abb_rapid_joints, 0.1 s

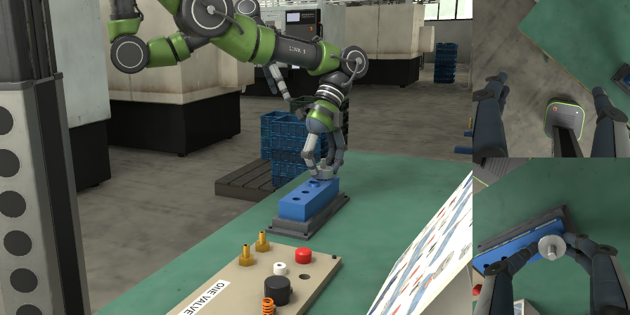R joints -19 35 41 -14 -114 -22, 567 -77 86, 0 0 -100, 77 64 0, 35, tips 0 -26 145, 12 25 146, -12 26 146. L joints 12 -4 116 40 -95 84, 507 237 219, 37 7 -93, 8 -100 -4, 126, tips 0 75 145, 12 -74 147, -12 -74 147. Torso joints 831. Base. Camera 376 -1107 397, 0 97 -26, 100 -1 -3
T_ROB_R: MoveAbsJ [-19.2,35.4,40.7,-14.0,-113.7,-21.5], vmax, fine, tool0;
T_ROB_R: g_MoveTo 34.6;
T_ROB_R: Set_thumb [0.0,-26.0,144.5];
T_ROB_R: Set_index [11.5,25.5,146.5];
T_ROB_R: Set_middle [-11.5,25.8,146.4];
T_ROB_L: MoveAbsJ [11.8,-4.2,116.2,40.2,-94.6,84.1], vmax, fine, tool0;
T_ROB_L: g_MoveTo 126.1;
T_ROB_L: Set_thumb [0.0,75.2,145.4];
T_ROB_L: Set_index [11.5,-74.1,146.5];
T_ROB_L: Set_middle [-11.5,-74.1,146.5];
Set_torso [831.4];
Set_base [0.0,0.0,0.0];

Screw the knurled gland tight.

T_ROB_R: MoveAbsJ [-20.5,33.6,43.8,-20.7,-111.7,-32.8], vmax, fine, tool0;
T_ROB_R: g_MoveTo 21.6;
T_ROB_R: Set_thumb [0.0,-26.1,144.5];
Set_base [-0.1,-0.2,0.0];
